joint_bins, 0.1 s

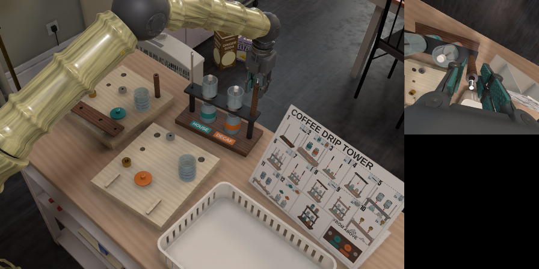R joints 124 26 -12 63 -4 -57 -14, 857 -645 1130, 0 0 -100, -21 -98 0, 34. Torso joints 816. Base. Camera -210 -840 2089, 63 22 -75, 35 -94 2

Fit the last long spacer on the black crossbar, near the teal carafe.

132 127 127 129 128 125 128 77 128 128 128 128
